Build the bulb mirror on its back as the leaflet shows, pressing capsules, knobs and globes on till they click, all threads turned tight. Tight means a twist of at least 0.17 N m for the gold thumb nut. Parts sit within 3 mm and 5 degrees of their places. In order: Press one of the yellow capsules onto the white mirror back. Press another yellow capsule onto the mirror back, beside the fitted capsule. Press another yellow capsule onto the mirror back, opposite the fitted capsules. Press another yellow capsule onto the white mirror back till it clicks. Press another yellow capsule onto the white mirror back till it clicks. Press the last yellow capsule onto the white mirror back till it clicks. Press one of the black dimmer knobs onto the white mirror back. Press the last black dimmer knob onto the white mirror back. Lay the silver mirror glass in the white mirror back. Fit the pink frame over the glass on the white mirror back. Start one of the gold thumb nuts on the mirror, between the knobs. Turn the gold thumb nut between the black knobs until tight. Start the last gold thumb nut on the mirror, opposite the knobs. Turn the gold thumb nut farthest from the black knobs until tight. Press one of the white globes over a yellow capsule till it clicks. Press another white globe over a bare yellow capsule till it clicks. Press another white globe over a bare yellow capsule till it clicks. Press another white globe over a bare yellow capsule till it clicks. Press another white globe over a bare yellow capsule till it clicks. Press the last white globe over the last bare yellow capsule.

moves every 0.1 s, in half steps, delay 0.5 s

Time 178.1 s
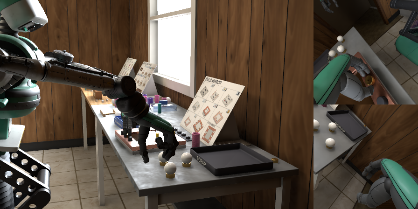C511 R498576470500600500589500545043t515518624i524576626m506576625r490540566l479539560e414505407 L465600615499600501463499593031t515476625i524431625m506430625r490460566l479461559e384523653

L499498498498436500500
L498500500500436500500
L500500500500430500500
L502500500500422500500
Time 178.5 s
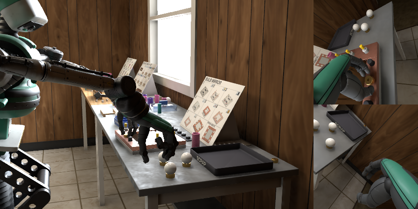C511 R498576470500600500589500545043t515518624i524576626m506576625r490540566l479539560e414505407 L465600615499600500417499556031t515476625i524431625m506430625r490460566l479461559e374519655

L502500500500414500500
L502500500502404500500
L500498500502396500500e578512481
L500500500502392500500
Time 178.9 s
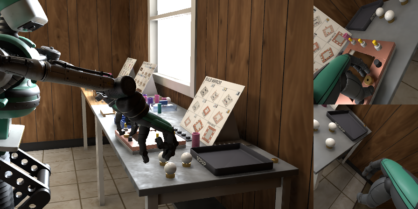C511 R498576470500600500589500545043t515518624i524576626m506576625r490540566l479539560e414505407 L465600614499600499401499510031t515476625i524431625m506430625r490460566l479461559e372520656

L500502500501390502500
L498506500500390502500e592522456
L498506500500404502500
L499502498501446504500
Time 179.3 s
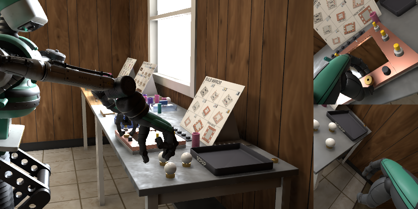C511 R498576470500600500589500545043t515518624i524576626m506576625r490540566l479539560e414505407 L465600614500600499417500445031t515476625i524431625m506430625r490460566l479461559e382523654

L499502498501482504500
L498500500
hold
Lt500495500i500504500m500504500
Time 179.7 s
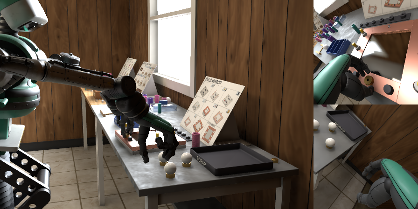C511 R498576470500600500589500545043t515518624i524576626m506576625r490540566l479539560e414505407 L466601615502600499479500402031t515476625i524431625m506430625r490460566l479461559e400528646

Lt500494500i500505500m500505500
Lt500494500i500505500m500505500
L500500502t500495500i500505500m500505500
Lt500500499i500505500m500505500
Li500501500m500505500
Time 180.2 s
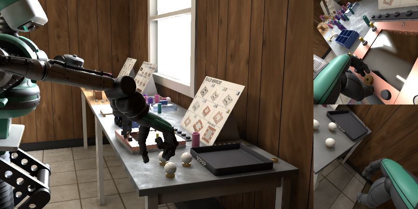C511 R498576470500600500589500545043t515518624i524576626m506576625r490540566l479539560e414505407 L465601614500600500487500401031t515476625i524431625m506430625r490460566l479461559e402529645

L500500500500502500500t500492498i500503499m500502499
L500500498500510500500t501484496i499506498m500504497r500500497l500499498
L500500498500528500500t501482496i499507498m500505497l501500497
L500500500500564500500t501484496r500500497l501499497
